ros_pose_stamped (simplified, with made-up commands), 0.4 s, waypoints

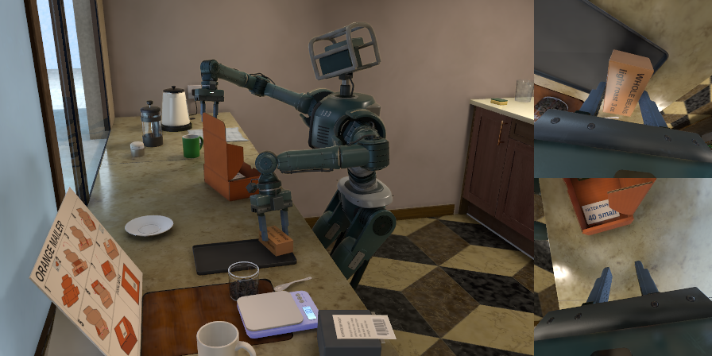R 524 -228 229, 7 24 -97, 96 26 13, 40. L 417 519 60, -7 24 -97, -96 -27 1, 56. Base. Camera 704 1746 692, -20 -92 -34, -98 21 0
right_pose: {position: {x: 0.5241, y: -0.2278, z: 0.2288}, orientation: {x: -0.597, y: -0.792, z: -0.117, w: 0.043}}
right_gripper: {position: 0.0400}
left_pose: {position: {x: 0.4171, y: 0.5186, z: 0.0598}, orientation: {x: -0.789, y: 0.602, z: 0.100, w: 0.073}}
left_gripper: {position: 0.0556}
base: {forward: 0.0000, left: 0.0000, turn_left: 0.000}

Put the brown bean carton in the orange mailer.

right_pose: {position: {x: 0.5239, y: -0.2282, z: 0.2289}, orientation: {x: -0.597, y: -0.792, z: -0.117, w: 0.043}}
left_pose: {position: {x: 0.4146, y: 0.5043, z: 0.0982}, orientation: {x: -0.789, y: 0.602, z: 0.100, w: 0.073}}
left_gripper: {position: 0.0553}
